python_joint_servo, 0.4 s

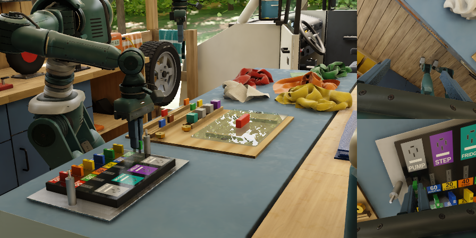R joints 89 98 -104 101 -93 76 30, 315 -543 64, 0 -1 -100, -45 -89 1, 8. L joints -30 126 30 110 118 -76 34, 411 325 234, 0 0 -100, 0 -100 0, 110. Torso joints 436. Base. Camera 468 -1590 435, -4 96 -29, 100 3 -3
right.servo_j([1.555, 1.715, -1.807, 1.766, -1.626, 1.329, 0.530])
right.gripper.move(0.008)
left.servo_j([-0.519, 2.193, 0.519, 1.912, 2.053, -1.324, 0.596])
left.gripper.move(0.110)
torso.move(0.436)
base.move(0.000, 0.000, 0.000)

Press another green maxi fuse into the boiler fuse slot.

right.servo_j([1.549, 1.721, -1.815, 1.766, -1.620, 1.303, 0.522])
right.gripper.move(0.000)
